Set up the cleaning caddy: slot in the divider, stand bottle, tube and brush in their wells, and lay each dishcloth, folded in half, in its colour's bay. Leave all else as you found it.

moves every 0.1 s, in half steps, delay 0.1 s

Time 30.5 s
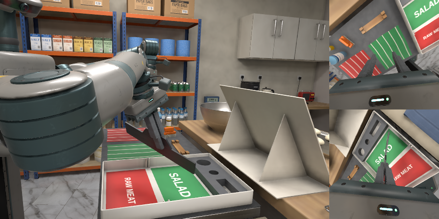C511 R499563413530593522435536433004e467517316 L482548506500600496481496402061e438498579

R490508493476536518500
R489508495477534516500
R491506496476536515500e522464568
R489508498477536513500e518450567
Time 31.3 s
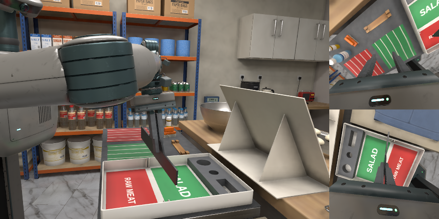C511 R497566412513598486408507461004e474503338 L482548509500600500481500402061e437498579

R493538496485520505500e505472547
R496534495492512502500
R498526496
R497514498
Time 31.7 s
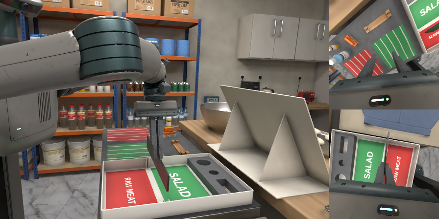C511 R496572411507596473403500474004e475497346 L482548509500600500481500402061e437497579

R498506499
hold
hold
hold
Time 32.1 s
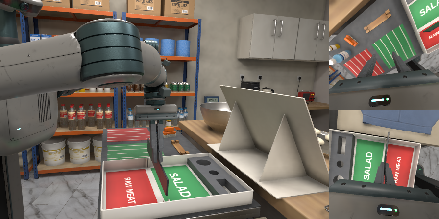C511 R496575411507596473403500475004e476498347 L482548509500600500481500402061e437497579

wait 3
R497496498 L498498496
hold
hold
R498498496
hold
hold
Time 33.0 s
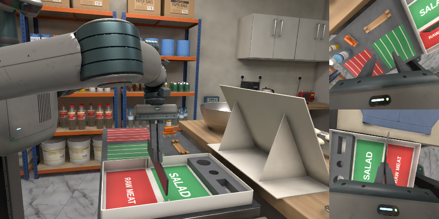C511 R496574411507596473403500475004e476498346 L482548509500600500481500402061e438497579

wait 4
R496506502
R495516504503500499500
R495524504
R497528501
